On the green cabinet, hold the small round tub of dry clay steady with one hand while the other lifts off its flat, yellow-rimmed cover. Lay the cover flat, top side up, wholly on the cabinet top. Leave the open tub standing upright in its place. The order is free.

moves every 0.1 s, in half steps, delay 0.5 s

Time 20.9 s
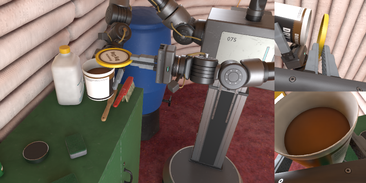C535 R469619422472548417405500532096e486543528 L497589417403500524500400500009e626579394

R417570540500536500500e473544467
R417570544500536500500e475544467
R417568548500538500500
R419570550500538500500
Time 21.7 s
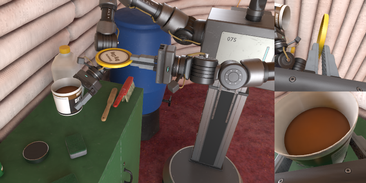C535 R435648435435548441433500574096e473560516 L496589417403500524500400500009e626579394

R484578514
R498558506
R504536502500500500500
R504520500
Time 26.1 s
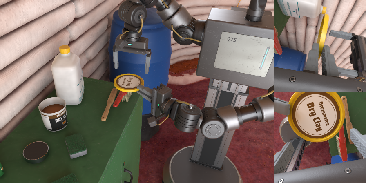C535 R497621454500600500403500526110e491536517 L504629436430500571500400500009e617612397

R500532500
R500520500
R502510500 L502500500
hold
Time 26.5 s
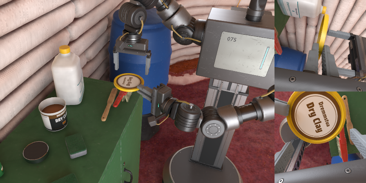C535 R497623454500600500403500526110e490537516 L504629436430500571500400500009e617612397

hold
R500500500500500500491
hold
hold
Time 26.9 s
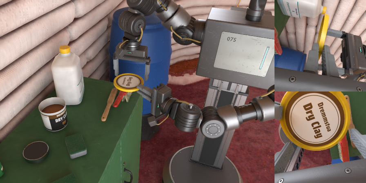C535 R497629455500600500403500526110e487540514 L504629436430500571500400500009e617612397

R500500500500500500491
R500500502500500500491
hold
R500498500500500500491
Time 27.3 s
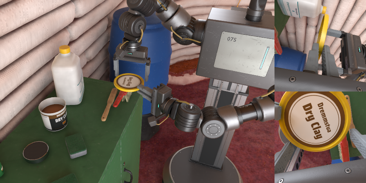C535 R497630455500600500403500526110e487540514 L504629436430500571500400500009e617612397

hold
hold
hold
L502500500500500500522
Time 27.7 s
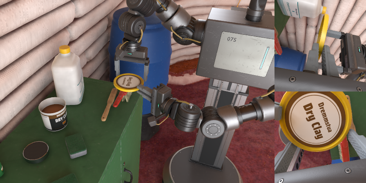C535 R497630454500600500403500526101e487540514 L504629436429500571500400500009e617612397

hold
hold
hold
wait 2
R494504506500502500500 L508500494
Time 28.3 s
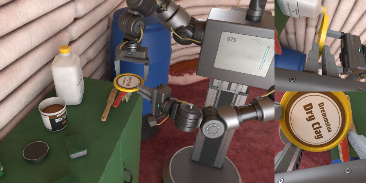C535 R497630454500600500403500526101e487540514 L504629436429500571500400500009e617612397

R480510517500508500500 L520500483
R467520523500516502500 L535500465500502500540
R457532523500526502500 L551500451500502500540e539488469
R452540519500534502500 L553500449500500500540e539482471
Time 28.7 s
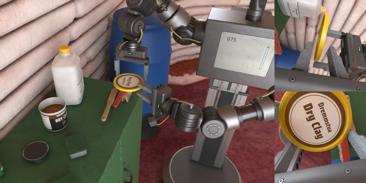C535 R497630454500600500403500526101e487540514 L504629436429500571500400500031e617612397

R454542515500538500500 L541500457500500500540e531488475
R456542513500538500500 L525500475500500500540
R456540513500538500500 L512498490500502500532
R456540513500538502500 L502500500
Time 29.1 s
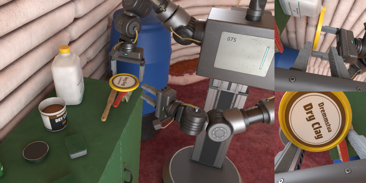C535 R492633458500600500406500533101e485542517 L509629431430500571500400500042e621611394

R456540513500538502500 L498500500500500500500
R456538513500538500500 L500500502
R456536511500538500500
R456538513500538500500
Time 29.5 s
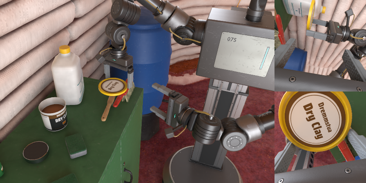C535 R483642461500600500418500557101e480550520 L517629423429500571500400500100e628609389

R454542515500538502500
R452548515500538500500
R450556515500538500500
R452570515500536500500
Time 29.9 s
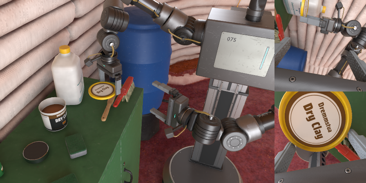C535 R474650464500600500437500578101e475556521 L517629423430500571500400500110e628609389

R456586515500534502500
R464594513500526502500
R476596507500518502500
R486582504500510500500
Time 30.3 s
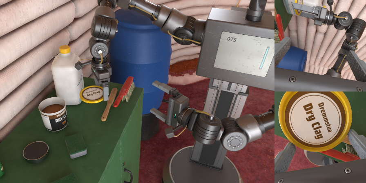C535 R464659467500600500461500592101e472564523 L517629423430500571500400500110e628609389

R494556502500506500500
R500534500
R502520500
R502512500
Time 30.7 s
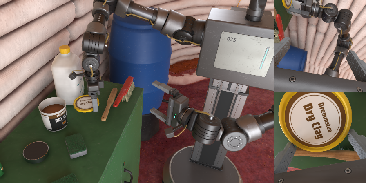C535 R455677470500600501482500598101e468574522 L517629423430500571500400500110e628609389

hold
R500502500500500500510
hold
hold
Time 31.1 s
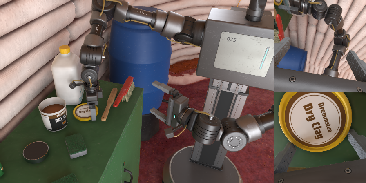C535 R454688470500600501486499599101e466581517 L516629423430500571500400500110e628609389

hold
hold
hold
R502486498
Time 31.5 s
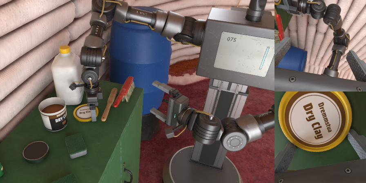C535 R454690470500600501485499599101e465582517 L517629423430500571500400500110e628609389

R502468498498498500500
R502442498
R500418500
R500400500
R500398498e515460524
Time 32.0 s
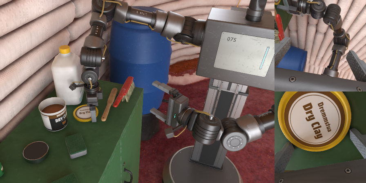C535 R454690470500600501485499599110e465582517 L517629423430500571500400500110e628609389

R500416498e514464518
R498440500
R498470502
hold
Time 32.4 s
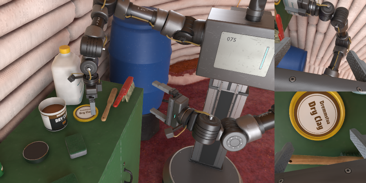C535 R454676470500600499485501599110e467577521 L517629423430500571500400500110e628609389

hold
hold
hold
hold
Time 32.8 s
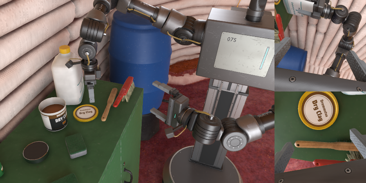C535 R454661470500600499485500599110e470569525 L517629423430500571500400500110e628609389

hold
hold
hold
hold
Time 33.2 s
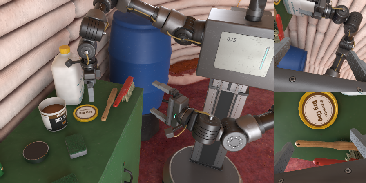C535 R454660470500600500485500599110e470569525 L517629423430500571500400500110e628609389

hold
hold
hold
hold
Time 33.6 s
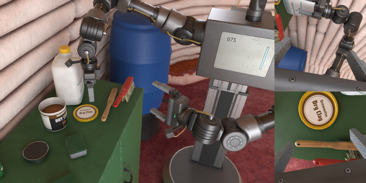C535 R454660470500600500485500599110e470569525 L517629423430500571500400500110e628609389

hold
hold
hold
hold
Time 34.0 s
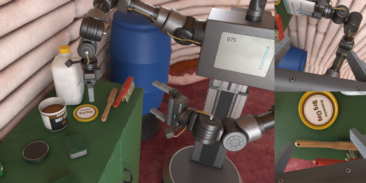C535 R454660470500600500485500599110e470569525 L517629423430500571500400500110e628609389

done
